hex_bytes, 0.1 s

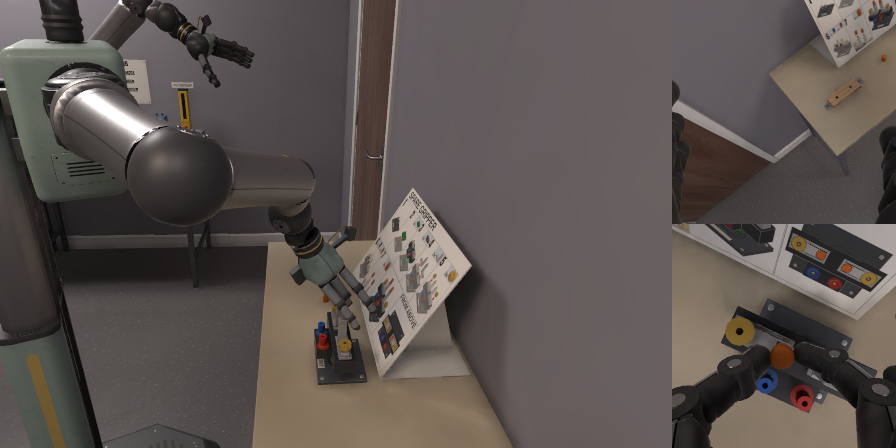R 24 510 764, 40 89 21, 58 -7 -81, 14, tips 0 -17 144, 23 78 145, 0 14 147, -23 77 145. L -296 130 1353, 80 57 -20, -47 38 -80, 126, tips 0 76 145, 23 -74 147, 0 -74 147, -23 -74 147. Camera 657, 1 41 91, 100 -3 0

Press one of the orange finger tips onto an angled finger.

800800800800800800CEC8007E280C8008807C080081B8098008807C0800800800800800800000800800800800800800800800800800800800
